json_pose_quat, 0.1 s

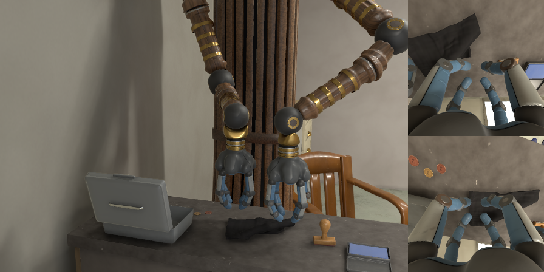R 491 84 79, 0 0 -100, 51 86 -1, 40, tips 0 -30 179, 30 0 179, 0 30 179, -30 0 179. L 537 261 79, 3 3 -100, -72 70 0, 39, tips 0 30 179, 30 0 179, 0 -29 179, -30 0 179. Camera 1720 426 577, -92 -33 -21, -34 94 -1
{"right": {"position": [0.491, 0.084, 0.079], "rotation": [0.001, -0.263, -0.965, 0.003], "gripper": 0.040, "thumb": [0.000, -0.030, 0.179], "index": [0.030, 0.000, 0.179], "middle": [0.000, 0.030, 0.179], "ring": [-0.030, 0.000, 0.179]}, "left": {"position": [0.537, 0.261, 0.079], "rotation": [0.018, -0.388, 0.921, 0.009], "gripper": 0.039, "thumb": [0.000, 0.030, 0.179], "index": [0.030, 0.000, 0.179], "middle": [0.000, -0.029, 0.179], "ring": [-0.030, 0.000, 0.179]}}

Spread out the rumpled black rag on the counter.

{"right": {"position": [0.484, 0.085, 0.051], "rotation": [0.004, -0.246, -0.969, 0.000], "thumb": [0.000, -0.031, 0.178], "index": [0.029, 0.000, 0.179], "middle": [0.000, 0.029, 0.179], "ring": [-0.029, 0.000, 0.179]}, "left": {"position": [0.534, 0.259, 0.052], "rotation": [0.028, -0.388, 0.921, 0.013], "gripper": 0.040, "middle": [0.000, -0.030, 0.179]}}
